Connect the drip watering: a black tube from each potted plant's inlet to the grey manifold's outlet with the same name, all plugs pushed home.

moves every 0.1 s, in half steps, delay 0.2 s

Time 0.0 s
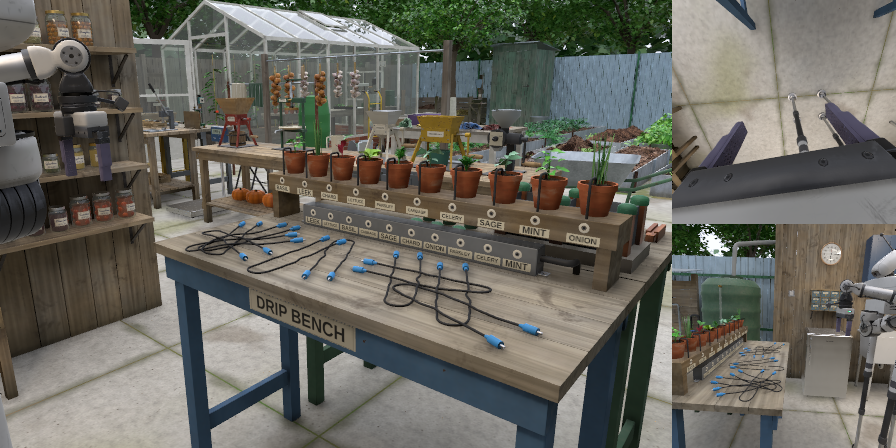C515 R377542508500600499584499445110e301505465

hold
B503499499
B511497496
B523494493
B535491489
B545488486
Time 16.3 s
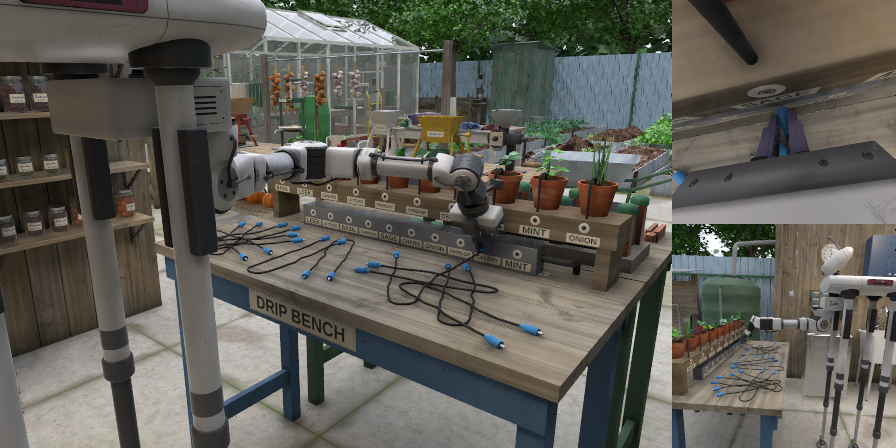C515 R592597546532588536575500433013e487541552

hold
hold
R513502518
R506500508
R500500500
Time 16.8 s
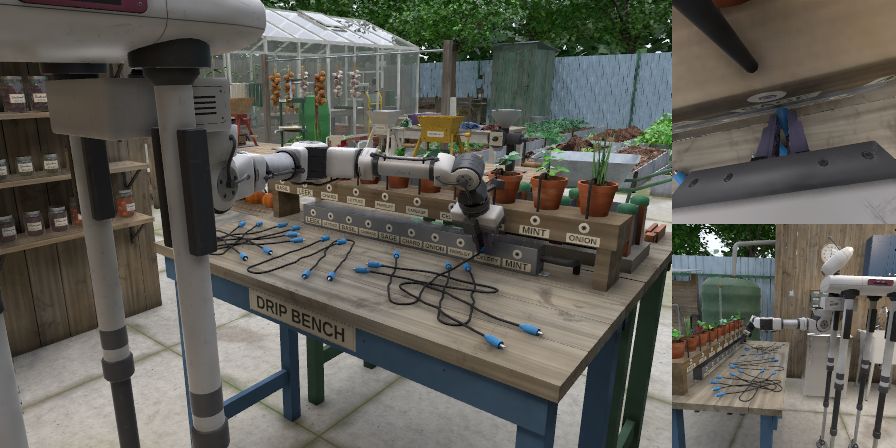C515 R592597546531588535574500433013e488541552

R498500500
R498498500
hold
hold
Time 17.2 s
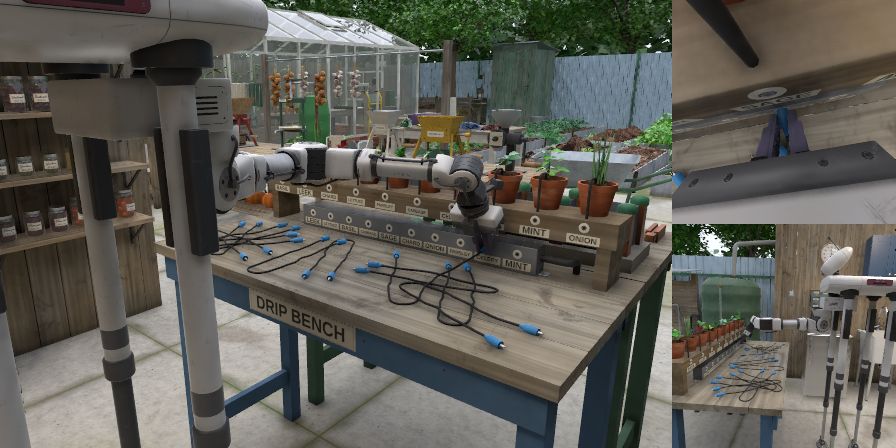C515 R592597546533587536574500433013e487542552

R498498500500500500519
hold
hold
hold
hold
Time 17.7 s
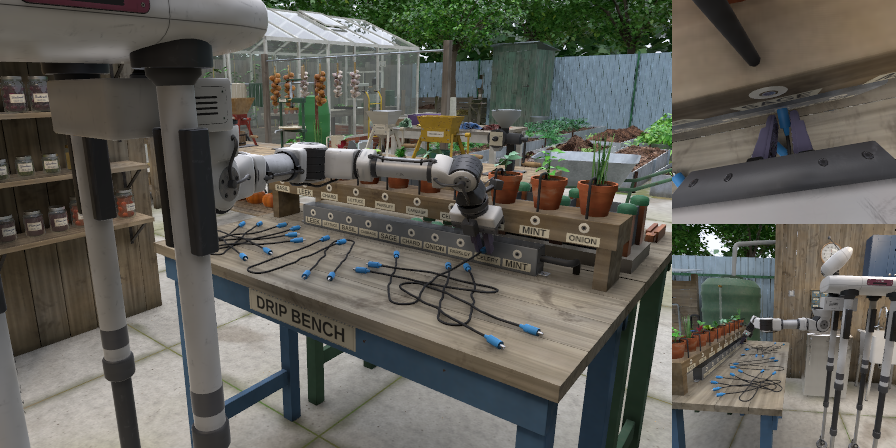C515 R592597546533587536574499433018e487542552

hold
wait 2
R496494494
R490486490
R478476487e486480508
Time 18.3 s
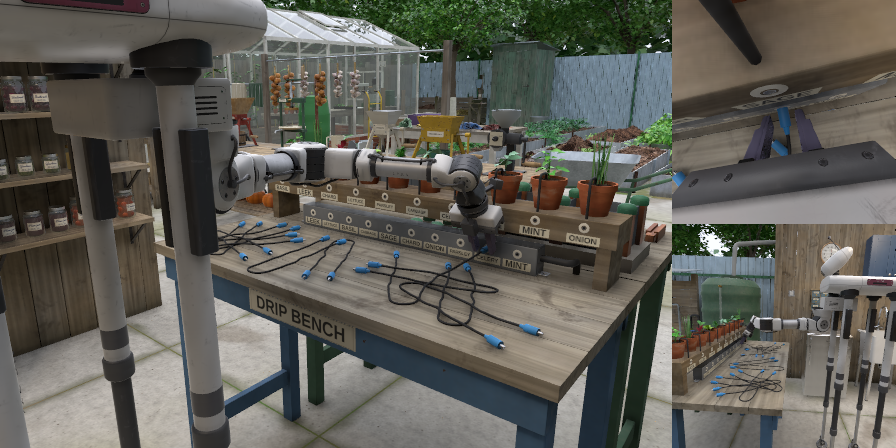C515 R592597546533587536574500433032e486542552

R464470489
R440472506
R419482528
R401492549e399490533
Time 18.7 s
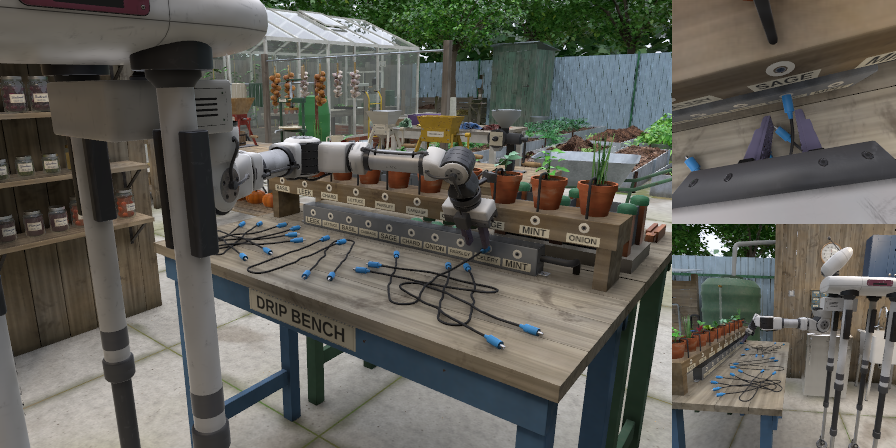C515 R586592544533587536574499433032e483538554

R392500563e385492529
R386502569502498502500e373498524
R384502570e370502514
R386504569e370504504
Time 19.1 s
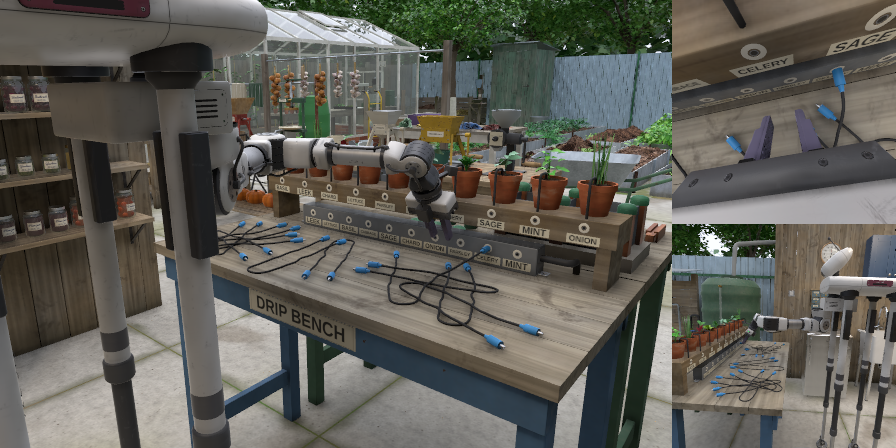C515 R564590555533587536575499433032e462537561

R386502569e368502494
R386500569
R386502569
R386508569
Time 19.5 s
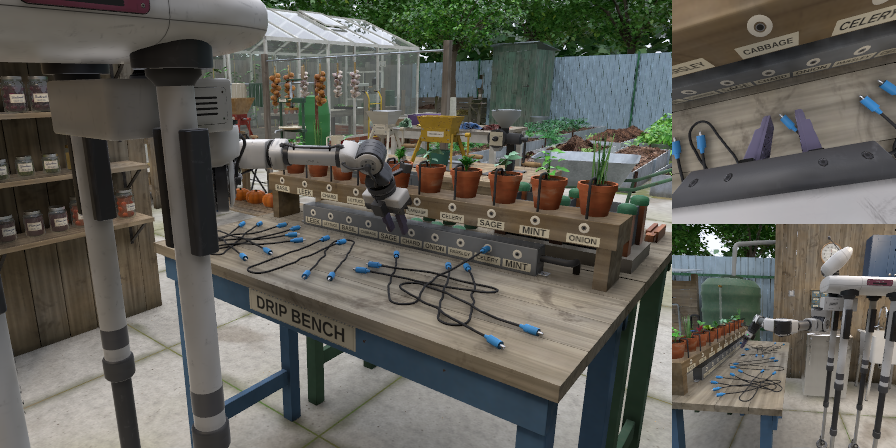C515 R543590568533587537575500434032e434538562

R388512569e389500461
R396516563e405496459
R408520555e423504460
R433518540e445506470
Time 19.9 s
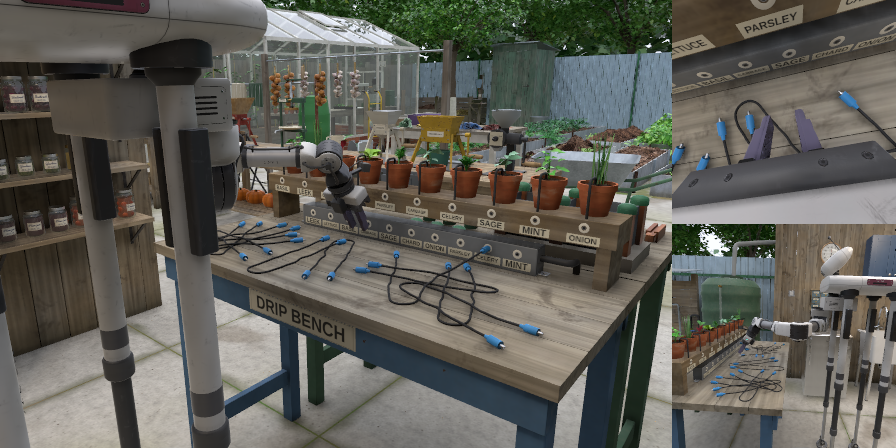C515 R515592585533587537575500434032e408539556

R459514525
R480508513
hold
hold
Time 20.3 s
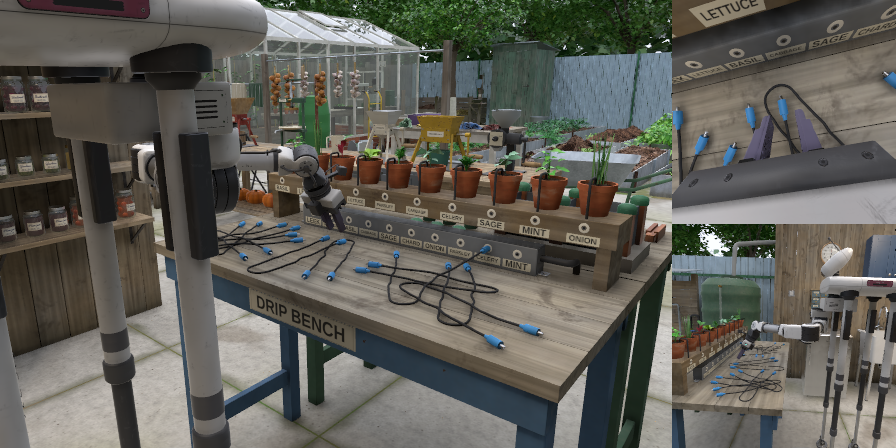C515 R503595593533587537575500434032e396540549

hold
hold
R506512504
R510526510
R512540514
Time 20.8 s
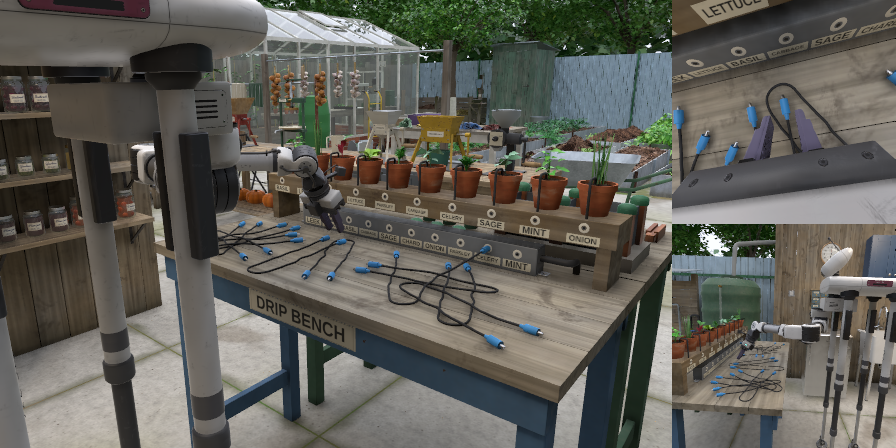C515 R502596593533587537575500434032e395541549

R512544516
R510538512
R506526508
hold
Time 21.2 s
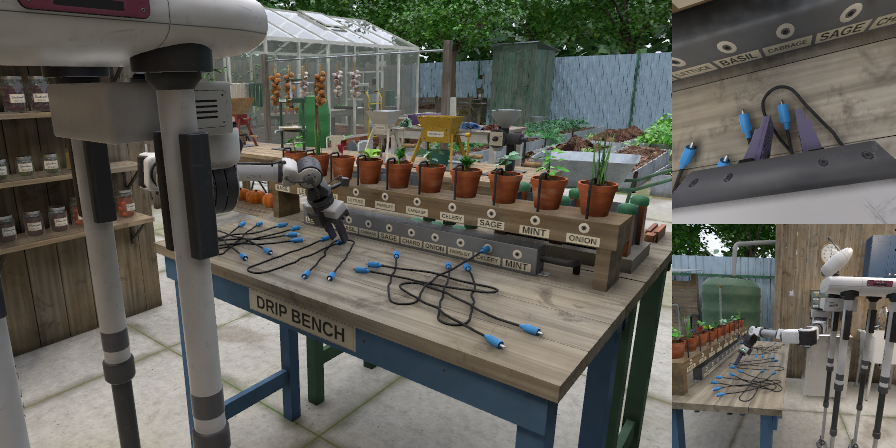C515 R505604596533587537575500434032e398545550

R502506502
R502506502500500500469
hold
hold
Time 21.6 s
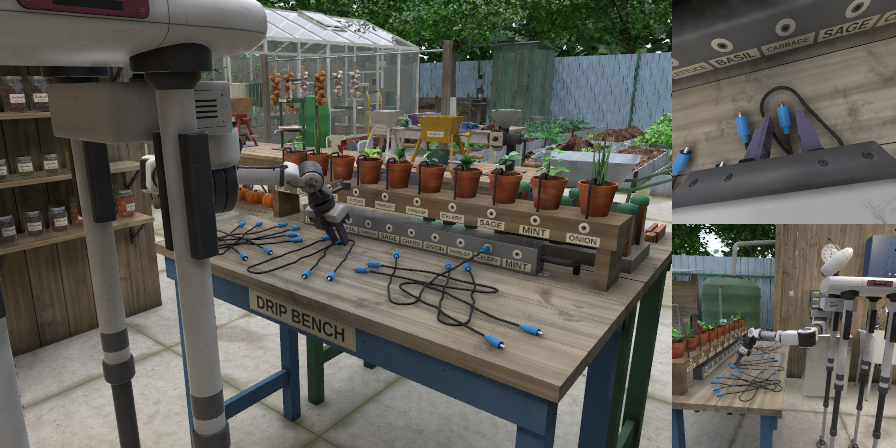C515 R506606596533587538575500434032e399547551

hold
R502506498
hold
hold
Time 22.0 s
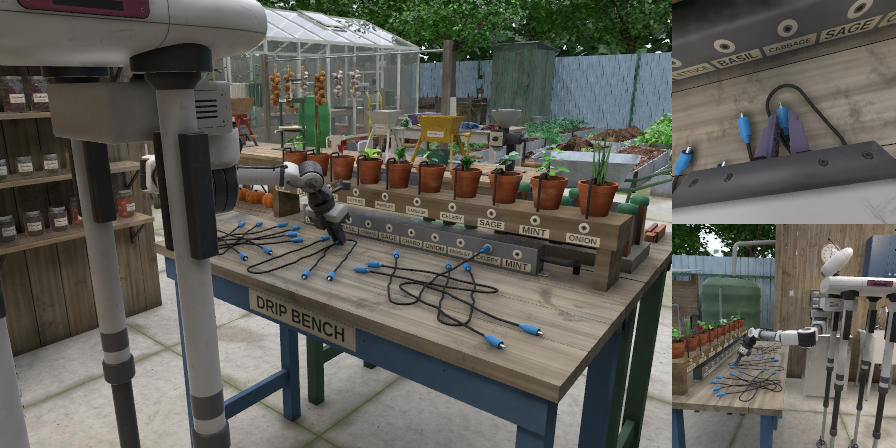C515 R505606597532586538575501434014e399547551

hold
R502496496e500494500
R504484496e502484502
R506462498e504474504
R510444500e506466506
R520444501
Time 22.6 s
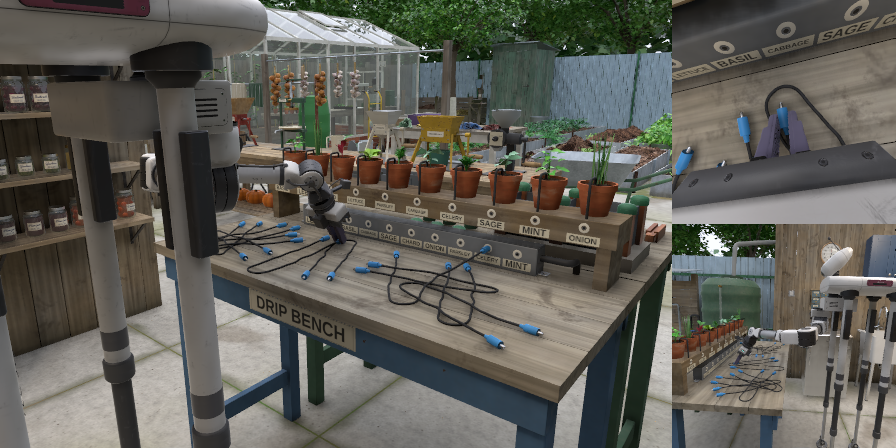C515 R506604596533587538575500434013e399546551

R532462507
R539490517
R537512525
R529518523500502498500
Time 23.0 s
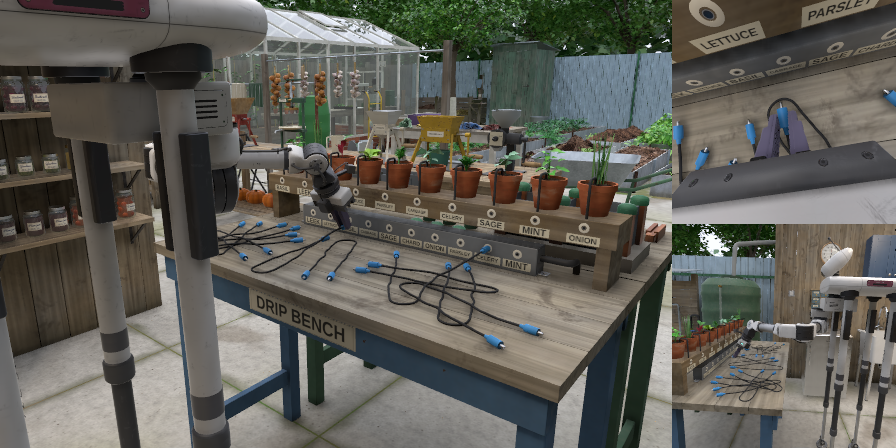C515 R510594597533587537575500434013e403540553

R519514517
hold
R502502502
hold
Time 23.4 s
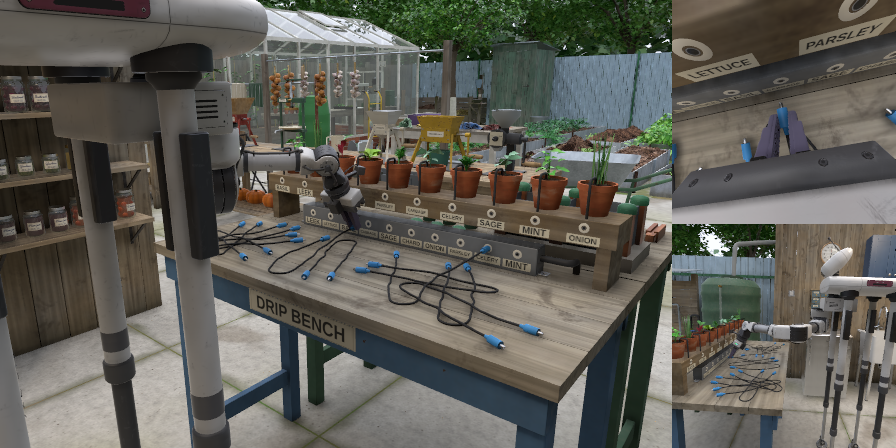C515 R516597602534587537574500433013e409543556

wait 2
R510498506502500498500
R520496511504500498500
R522496513504500498500e518496507
R520498515504500498500e514496506
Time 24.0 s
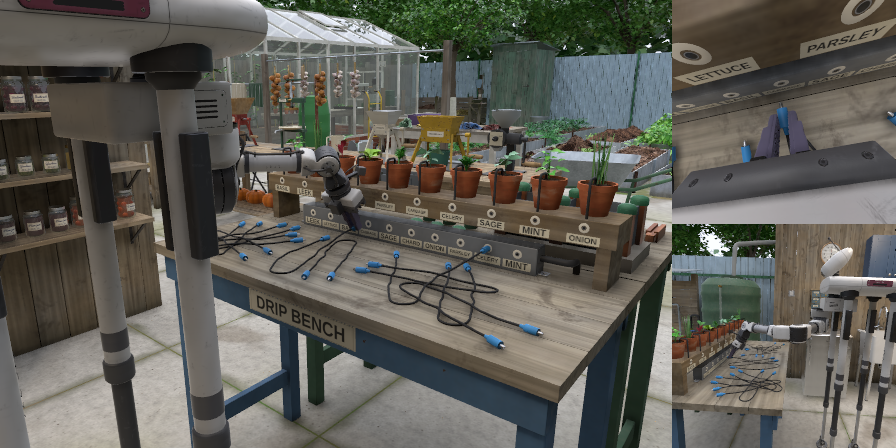C515 R517597602534586538574500433013e410543556

R516498516e514496506
R514500516
R512500514
R510500514
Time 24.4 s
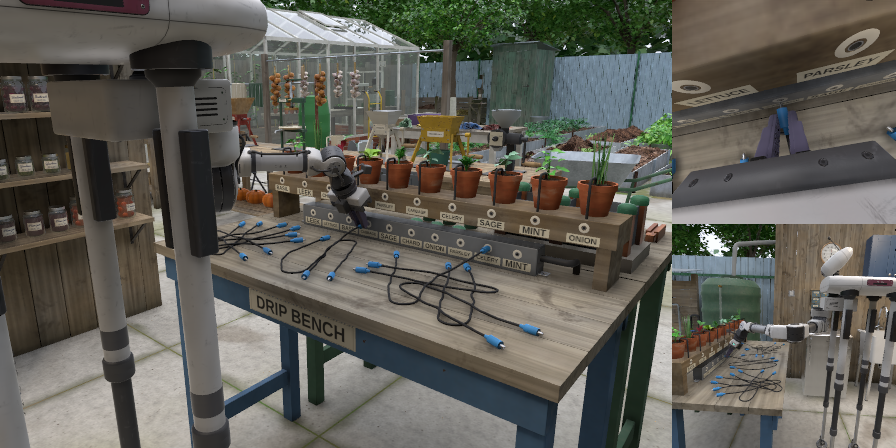C515 R521596605535585539574500433013e414542558

R510500512
hold
hold
R510502514
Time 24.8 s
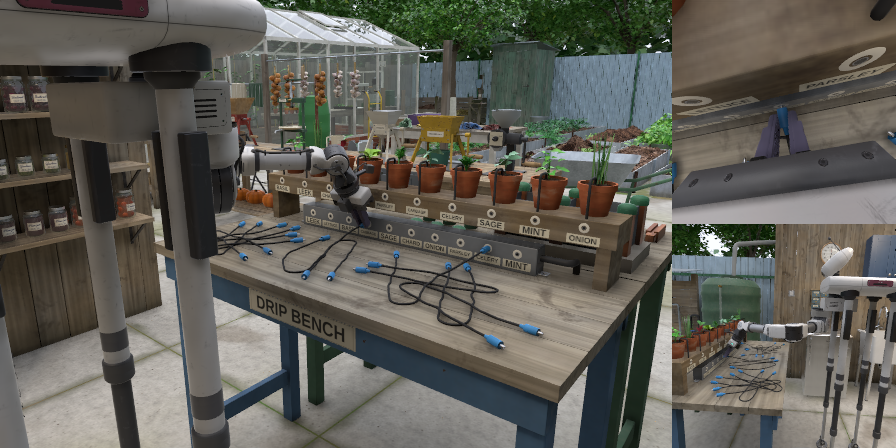C515 R523596606534586538574500433013e416542558

R515502520
R517502522
R517502520
R517502520
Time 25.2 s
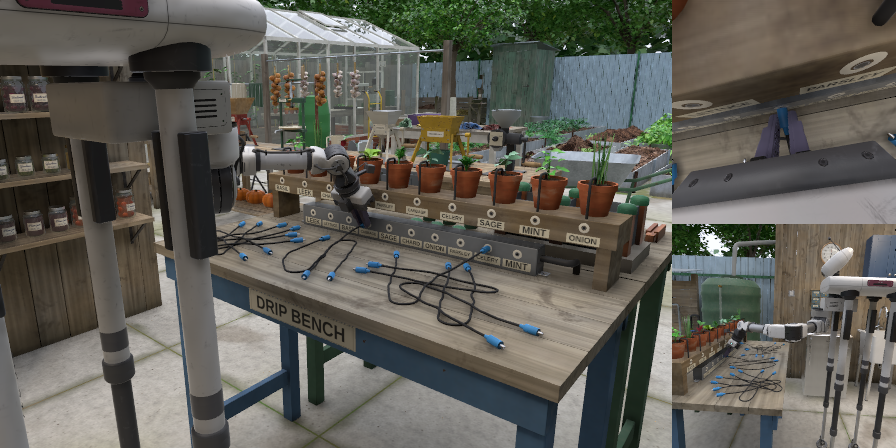C515 R523596607534586538574500433013e417542559

hold
hold
R515500518
R508500510
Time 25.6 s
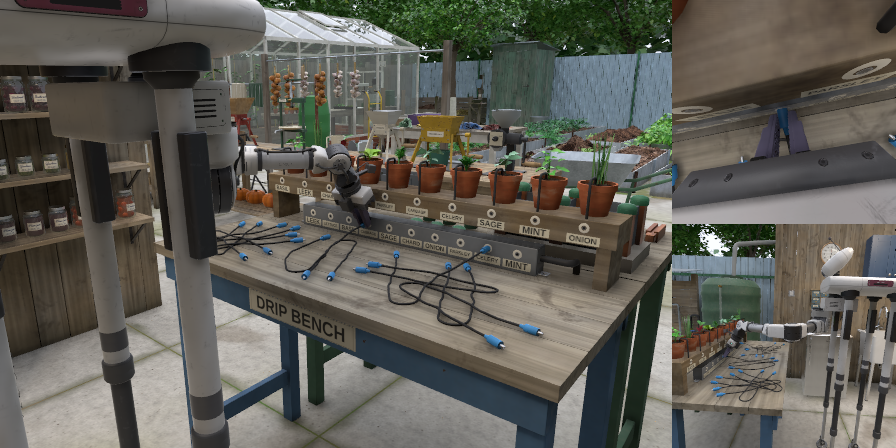C515 R523596607533587538575500433013e418542559

R500500500
R500500498
hold
R500498500
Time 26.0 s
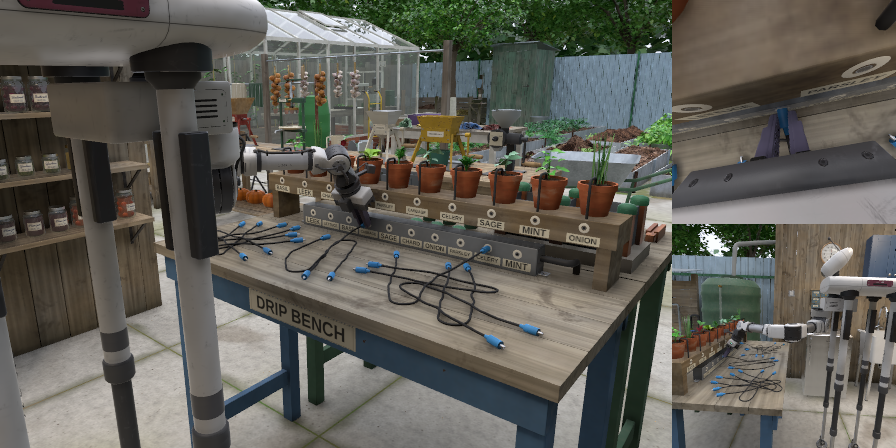C515 R523597607534586539575500433013e417543559

hold
hold
hold
R500498498500500498518
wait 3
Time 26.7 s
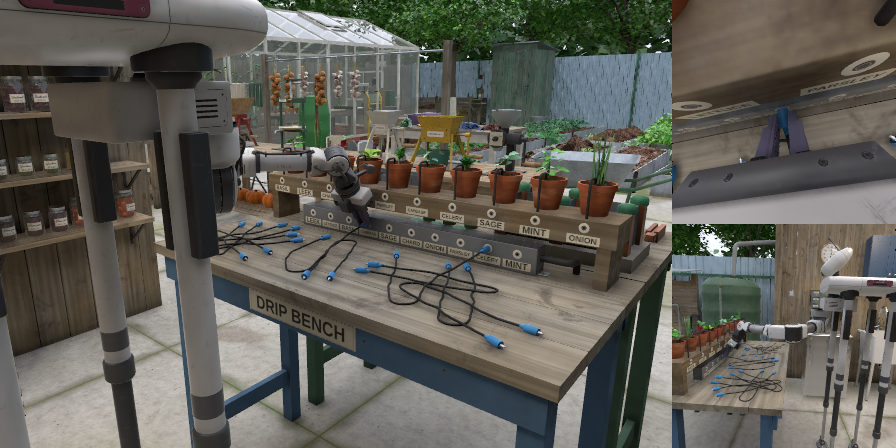C515 R523597607535585539575500433013e416543558

hold
hold
hold
hold
R496494496
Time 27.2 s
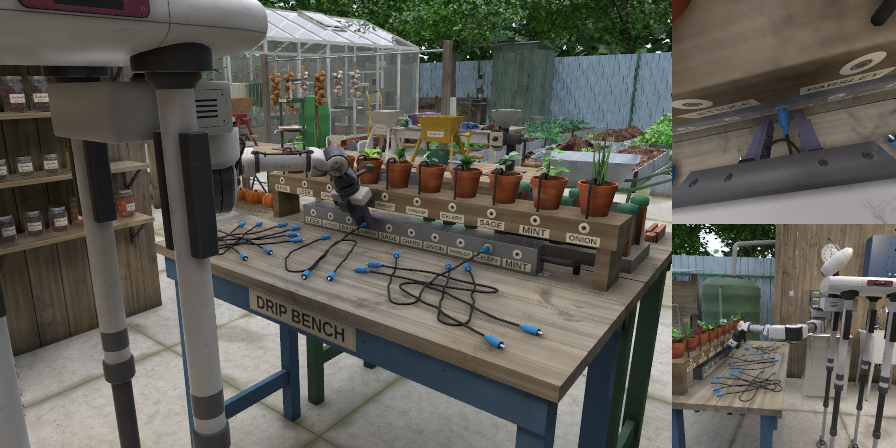C515 R523596607536585539574500433031e416543558

R492486490
R483476480500504500500e478478493
R479472469500512502500e468478489
R481474455500528502500e457488483
R482482445500546500500e453498479
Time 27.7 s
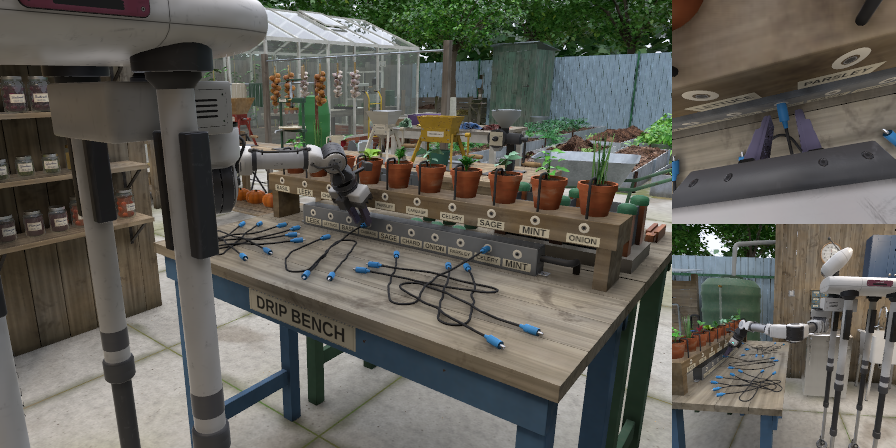C515 R522594605536585539574500432031e413541557

R486492438498562500500
R488502432498572502500
R490504428500576502500
R488506426500578502500
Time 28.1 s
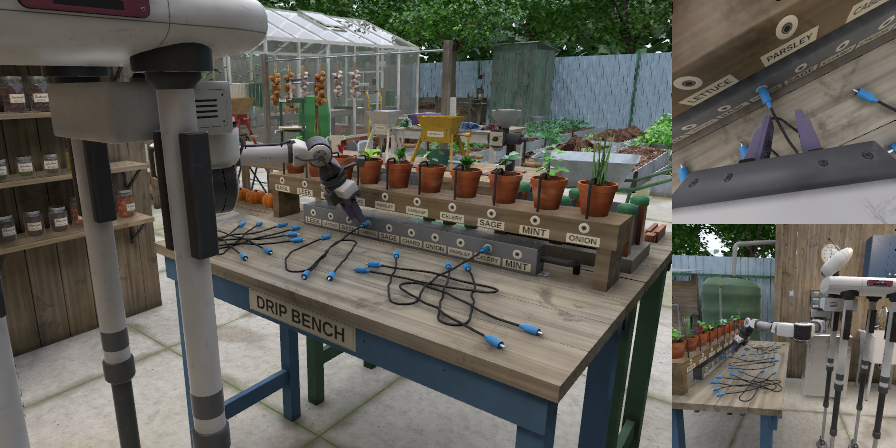C515 R517589594546585526549500413031e404540553

R486504428500580502500e490524492
R484504428498580502500e500520498
R482502429500578502500e506516502
R482502429500578502500
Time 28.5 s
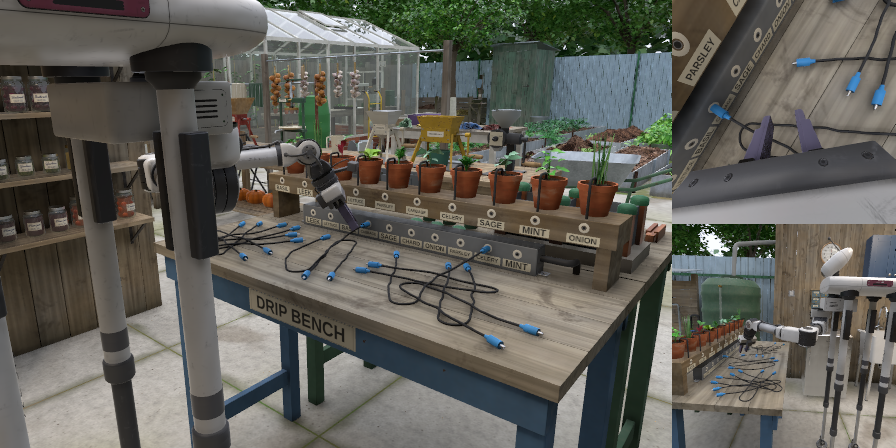C515 R515590580552585501501500400031e399546550

R480500429500580502500
R480502431500580502500e526508513
R478502433500578502500e530504515
R476504433500578502500e535500517
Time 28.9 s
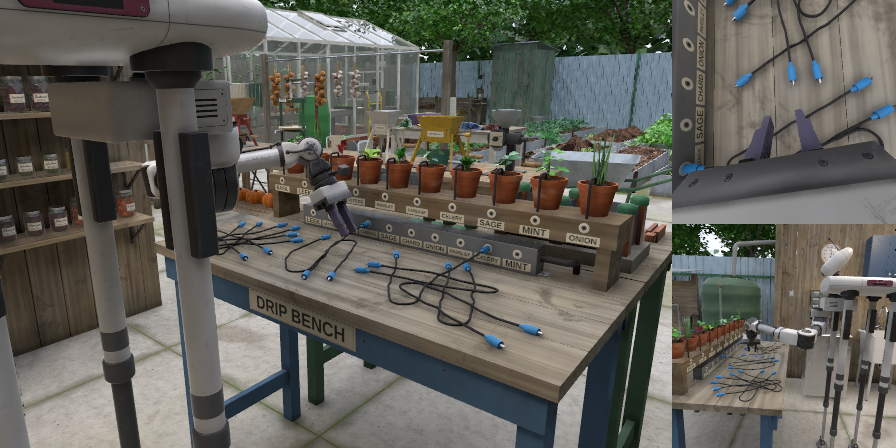C515 R510590562541586469440500420031e401550551

R476508433500578502500e535500517
R476512437502578502500e539502517
R478518443502572500500e538502515
R480520449500564500500
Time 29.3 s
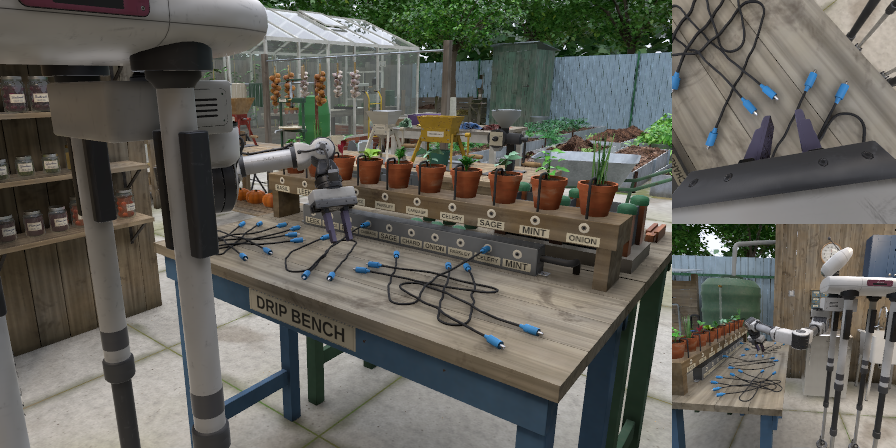C515 R505591548517586452406500467031e408550555

R485516464500546500500
R491510478500528500500
R496506490500514500500
hold
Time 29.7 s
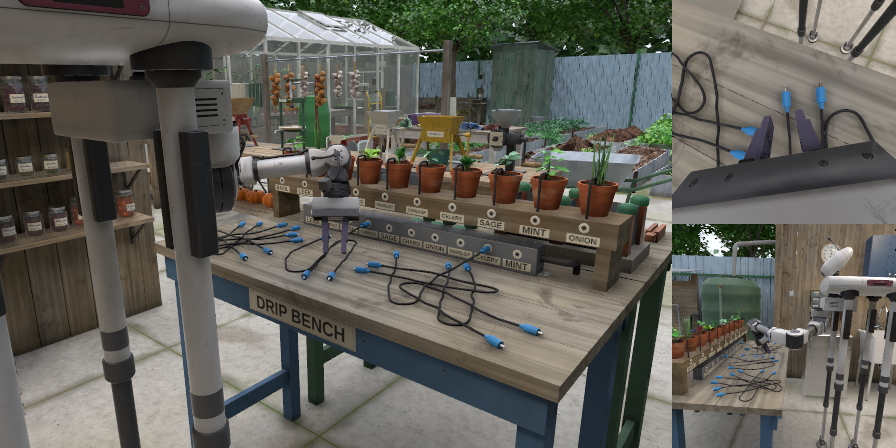C515 R501595537494587450401500513031e415552557

hold
hold
hold
R498512490500502500500
R495524480500506500500
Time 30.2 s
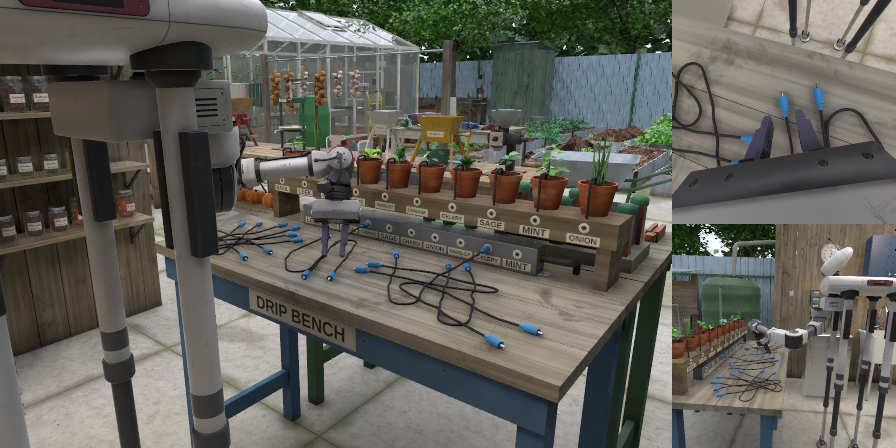C515 R500595536491587451402500519031e416552557

R495536476500506500500
R495544476500506500500e498516496
R495538482
R498526490
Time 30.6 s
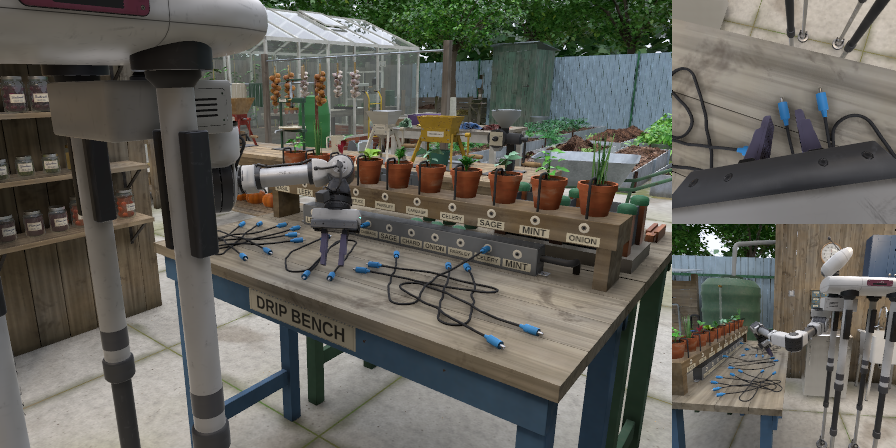C515 R500601532489587451403500523031e416555557

R500512496
hold
R500500500
R500500500500500500469
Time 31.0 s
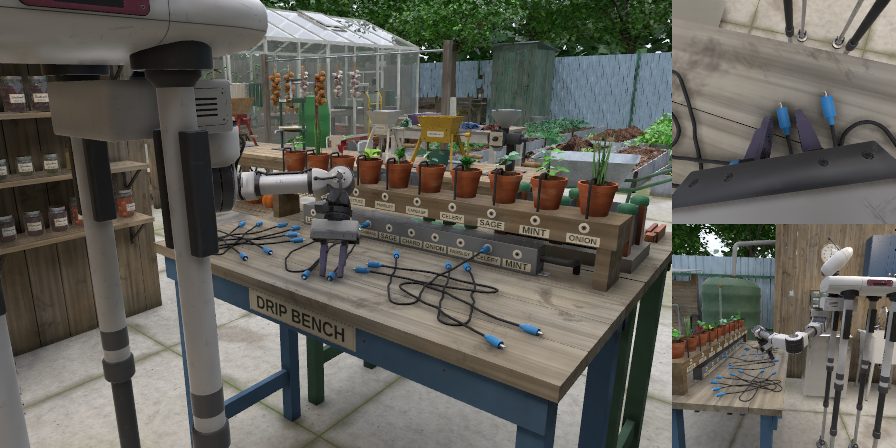C515 R499606530489587451403501524031e415558556

hold
hold
hold
hold
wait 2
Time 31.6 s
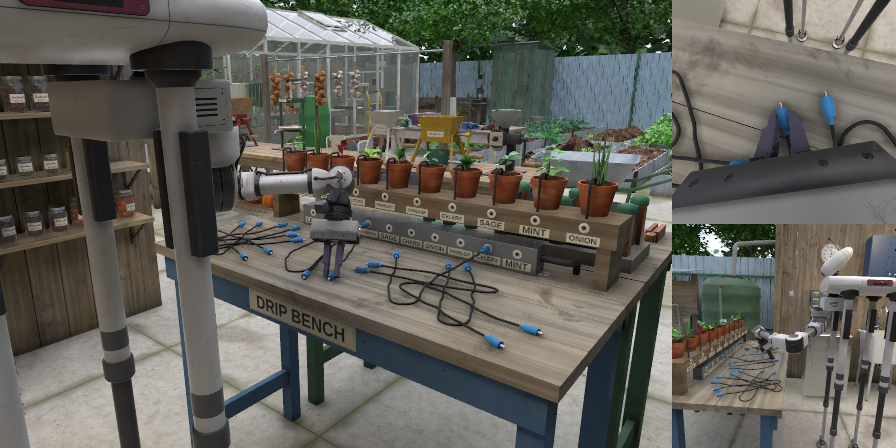C515 R499606530489587451403500524014e415558556

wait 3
R500490500
R502480500500498500500
R510466500500490500500
R520454501500478500500
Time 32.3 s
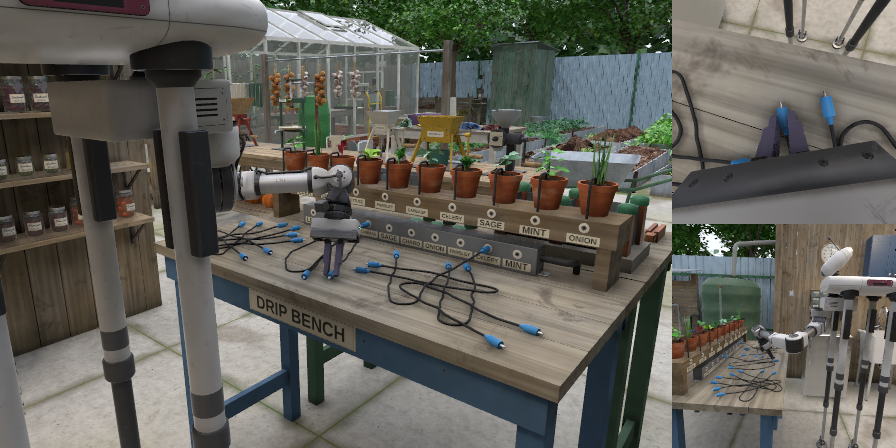C515 R499605530489587451403501523013e415557556

R540450505500458500500e498478504
R556454508500442500500e498478504
R568464510500430500500e498486502
R572474512500424498500e496492500
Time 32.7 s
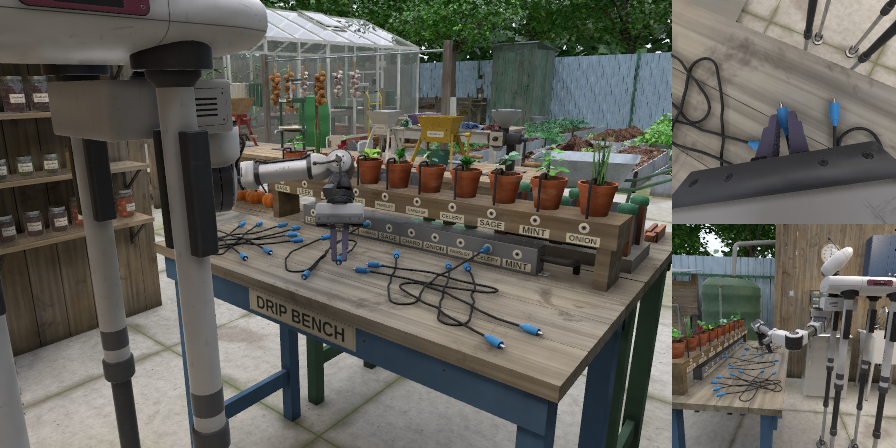C515 R506595531500587450400500501013e416554557

R574484514500422498500e500486502
R575494516500420498500e500488502
R575498518500420498500e506484504
R573500520500420498500e516476508
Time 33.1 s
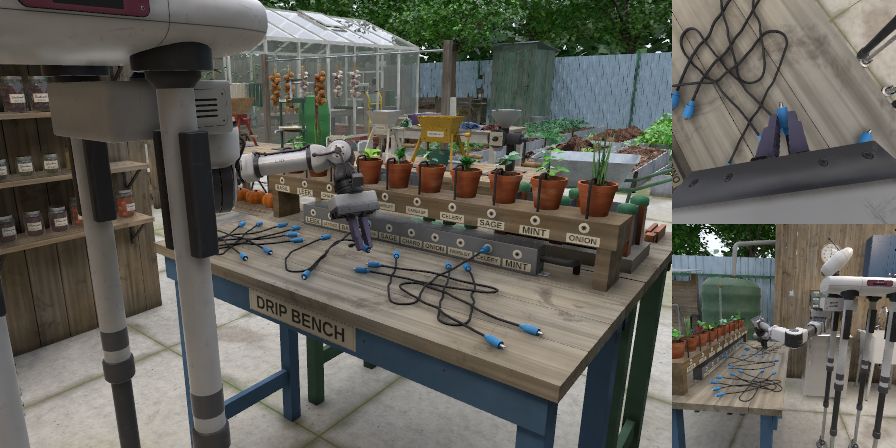C515 R521590533526587458415500447013e416550558

R571500518500420498500
R571500520500420498500
R569500520500422500500
R567500520500422500500
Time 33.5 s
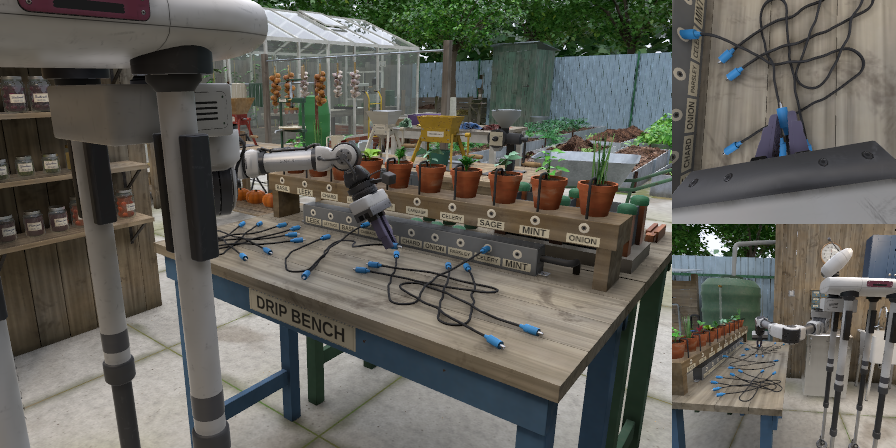C515 R537590537546587480459500409013e419546559

R567500520500420498500
R565500522500420498500
R563502522500420500500
R561506520500422500500e616490499
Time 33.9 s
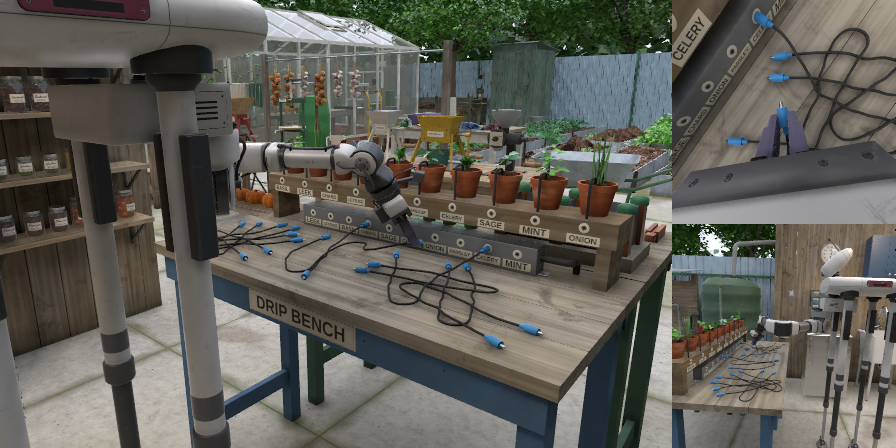C515 R551590541549587508516499401013e433540562

R559510522502430498500e608494493
R553516526502442498500e592502489
R545522531500462500500e568510490
R537522531500480500500e544508493
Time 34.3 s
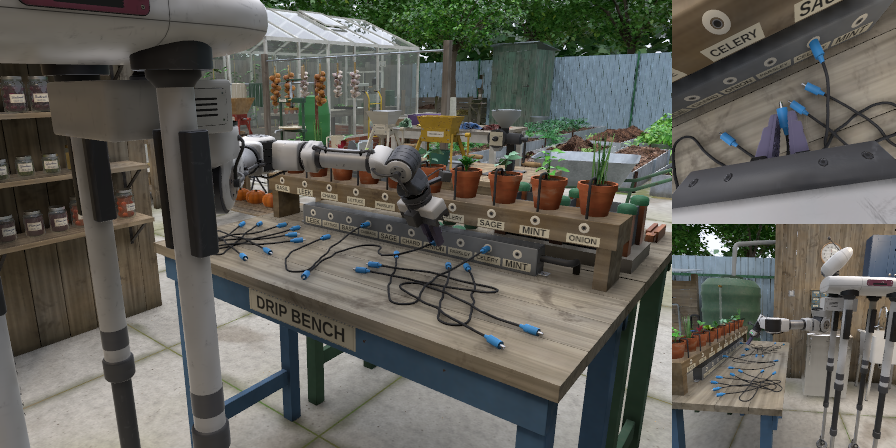C515 R563592545540587530560500420013e456538562

R525520525500492500500
R517512518
R508506510
R502502502
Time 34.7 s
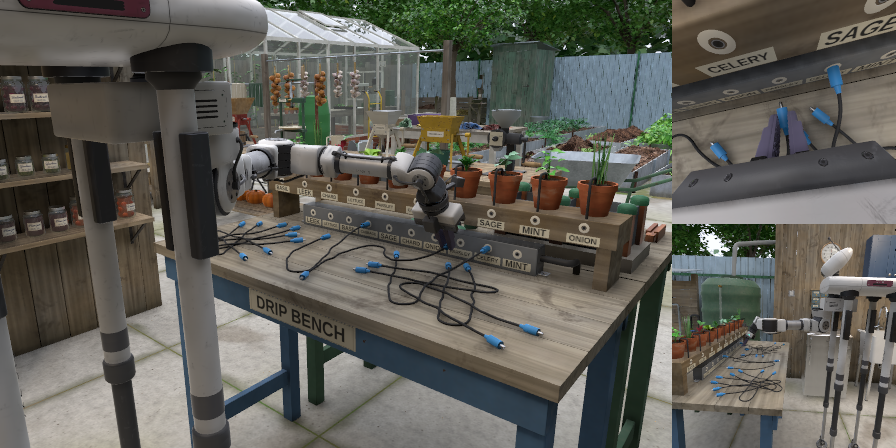C515 R571597552533587537575500433013e467540560

hold
hold
hold
R508500506498498500500
R516500512498498502500
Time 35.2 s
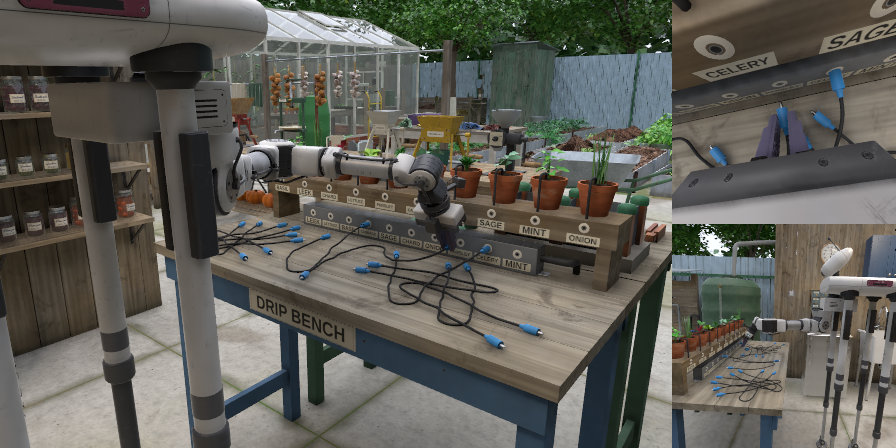C515 R572597552533587537574500433013e467541560

R518500515498500502500
R516500516
R514500516
R514500514
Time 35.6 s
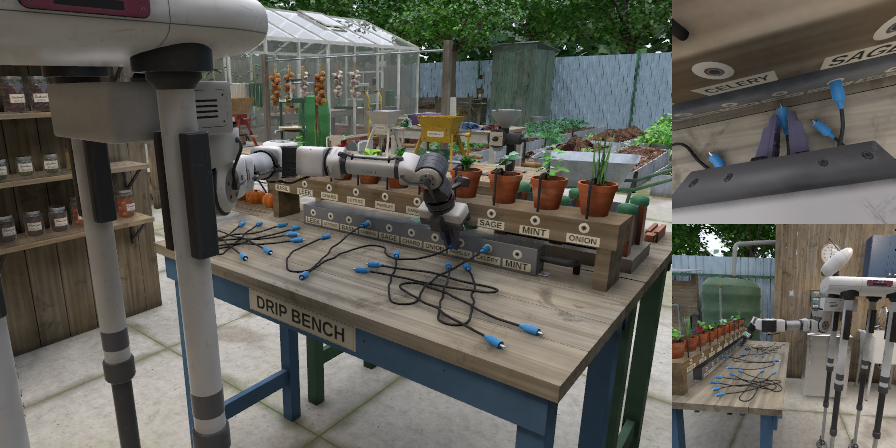C515 R575597555532587536575500434013e469541559

R512500514
R510500514
hold
R508500512
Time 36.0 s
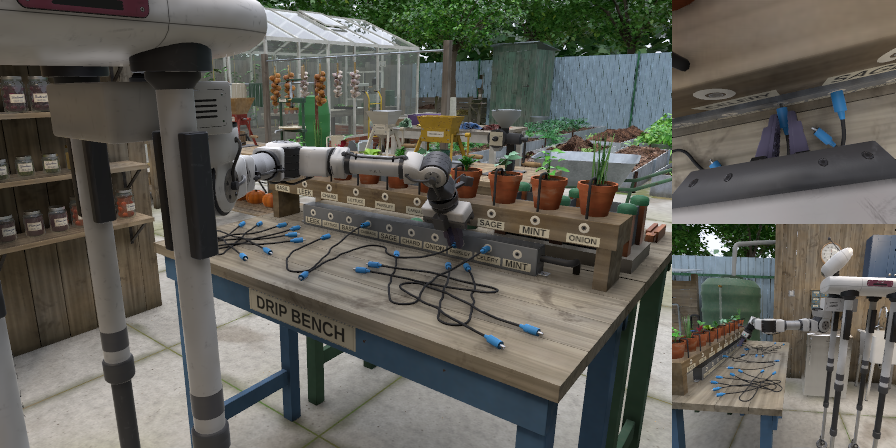C515 R577597557532588536575500434013e471542559

hold
hold
R510500516
R515502520
R517502522
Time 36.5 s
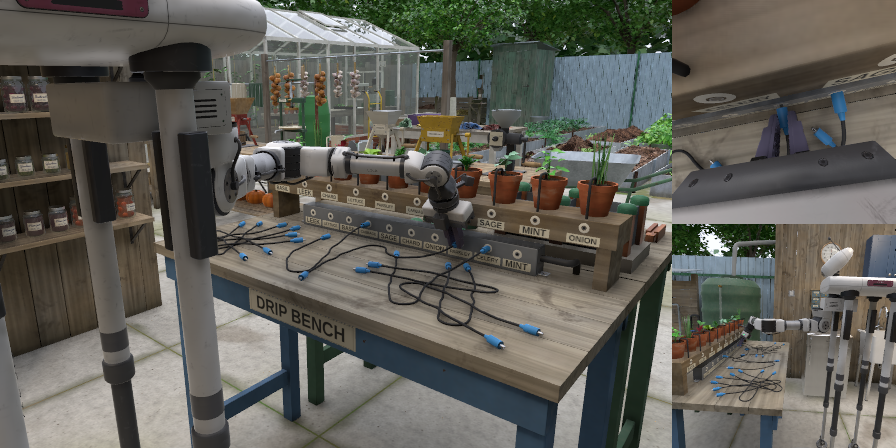C515 R577597557531588535575500434013e472542559

R519502523e508494498
R515502520
hold
hold
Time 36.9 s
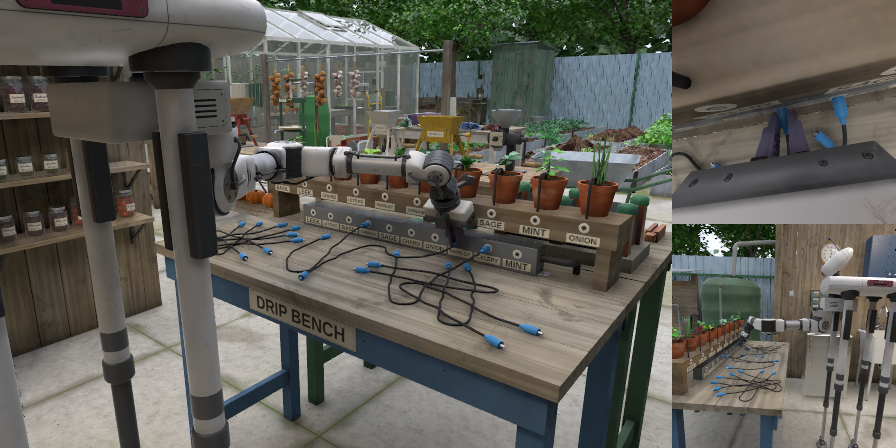C515 R578597558531589535575500434013e473541558

R513500518
R506500510
R498500500
R496500498
hold
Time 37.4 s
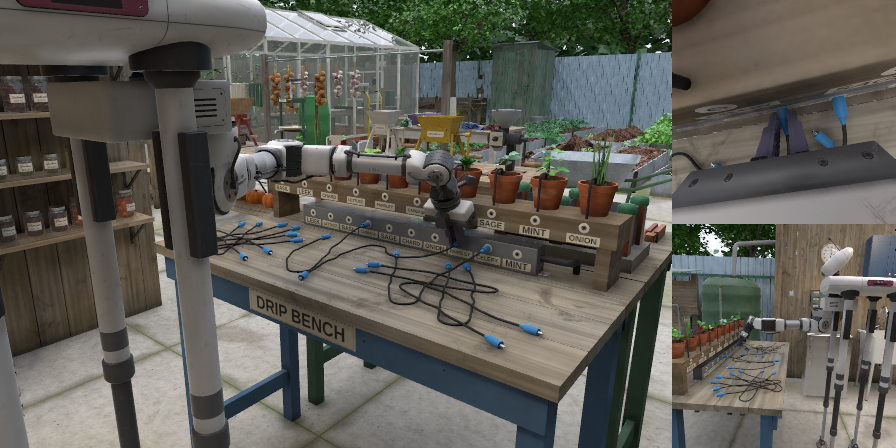C515 R578597558531588535575500433013e472541558

hold
R498500500500498502519
hold
hold
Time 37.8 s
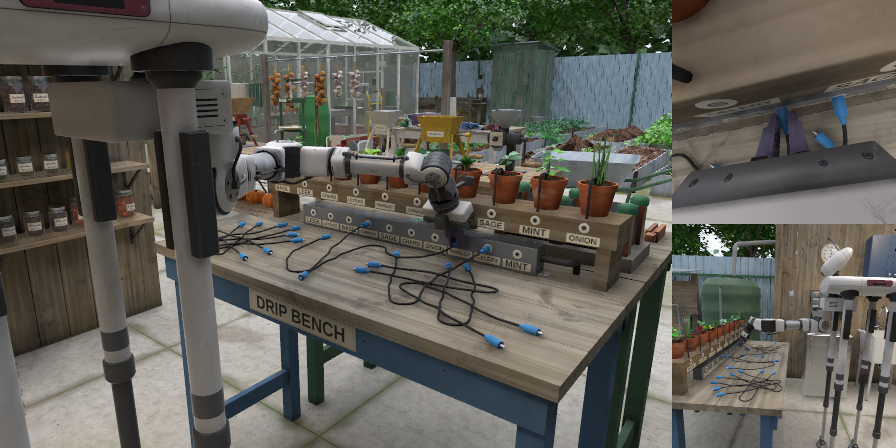C515 R578597558533587536575500433013e471541559

hold
hold
hold
hold
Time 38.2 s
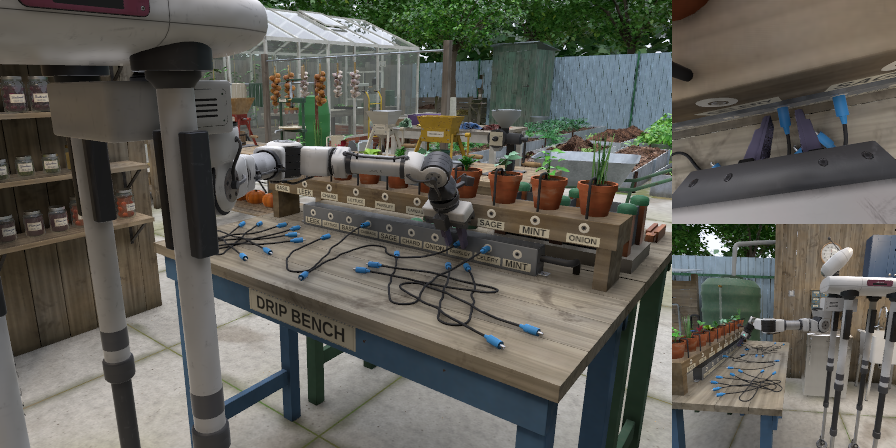C515 R578597558532588537575500434032e472541559

hold
R496494494
R492486488
R485476476500504500500
R481472463500510500500
R482474437500526500500
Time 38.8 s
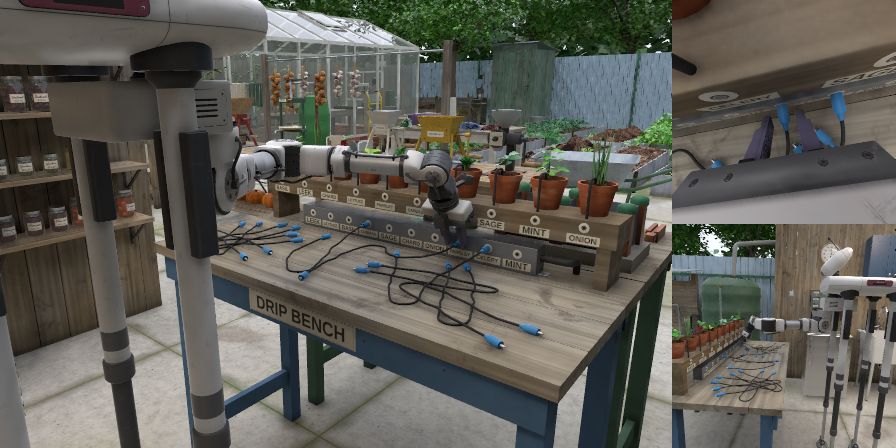C515 R577596557532588536575500434032e471540559

R487480410500542500500
R495490388500558500500
R498500372500570500500
R498504366500574500500e502492500
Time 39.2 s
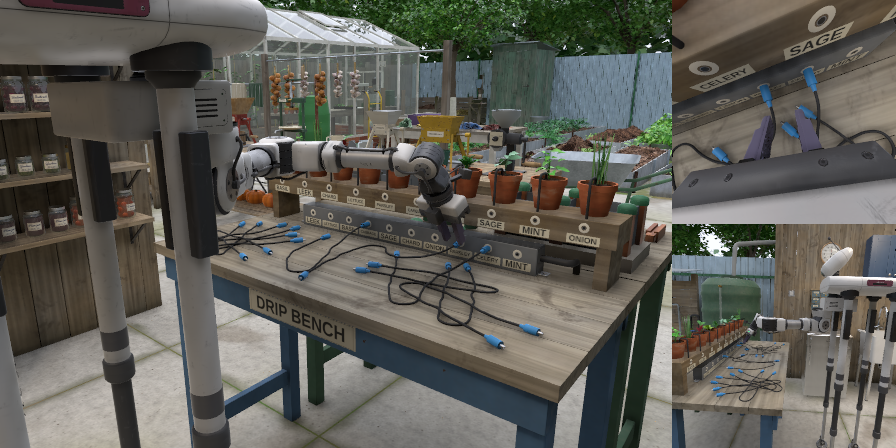C515 R573590544538587530562500421032e467539560

R496504364500576500500e512488498
R496502362500576500500e522500495
R496502360498576500500e532512491
R494500362498576500500e542508487
